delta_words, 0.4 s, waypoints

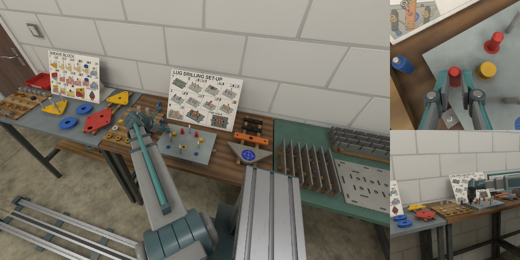R -165 725 720, 52 71 48, 68 0 -73, 15. Base. Camera 786, 0 72 70, 100 0 0

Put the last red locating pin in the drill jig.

R down 8 tipaway 0 close 8
